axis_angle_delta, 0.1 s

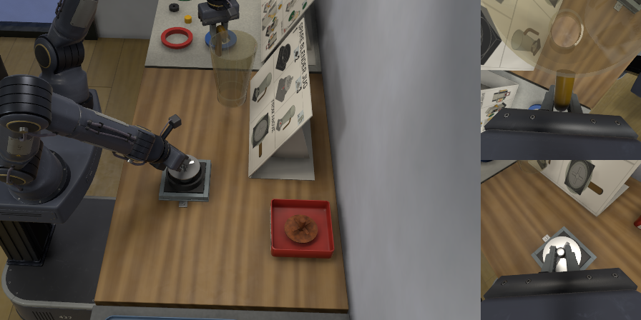R 444 -77 104, 38 49 -79, 79 -61 0, 17. L 517 295 227, 0 -1 -100, -91 -40 0, 21. Base. Camera 613 -1016 1219, -1 65 -76, 100 4 3

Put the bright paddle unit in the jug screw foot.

right position: 0.1 -0.1 -1.8; rotation: 0.66 0.50 -0.56 0.1; gripper: 0.0
left position: 0.0 0.0 0.1; rotation: -0.92 -0.38 0.00 0.7; gripper: 0.0
base: 0.0 0.0 0.0
